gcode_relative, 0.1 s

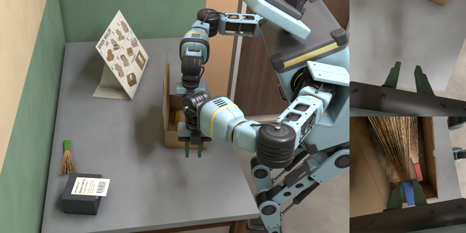R 466 45 125, 0 1 -100, -100 0 0, 21. L 450 304 133, 0 0 -100, -100 -7 0, 32. Base. Camera 500 1335 1062, 1 -80 -60, -100 -4 2

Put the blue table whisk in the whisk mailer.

T1 G91 G1 X2.3 Y-3.1 Z-21.2 A0.0 B0.0 C0.0 S15.7
